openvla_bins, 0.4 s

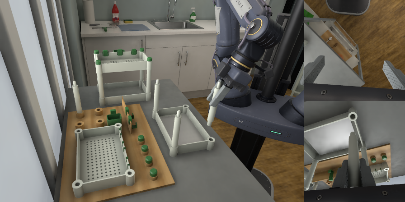R 186 -2 616, -45 77 45, 5 52 -85, 19. L 457 -39 511, -4 85 52, 88 28 -39, 110. Base. Camera 506, 4 -85 -52

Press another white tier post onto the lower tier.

140 156 143 128 129 130 0 128 128 128 128 128 128 255 128 128 128
